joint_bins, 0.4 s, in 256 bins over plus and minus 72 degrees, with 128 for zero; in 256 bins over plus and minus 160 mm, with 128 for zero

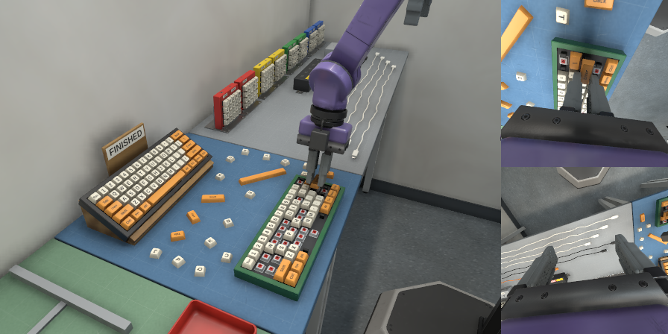R joints 145 31 70 114 105 101 -139, 353 -59 1146, 0 0 -100, 0 100 0, 94. L joints 145 -9 -4 122 7 -27 105, 415 285 876, -1 17 -99, -99 -12 -1, 14. Torso joints 743. Camera 196 877 1320, 45 -69 -56, -84 -54 0

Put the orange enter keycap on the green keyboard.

128 128 128 128 128 128 128 255 126 128 128 127 128 130 128 29 128
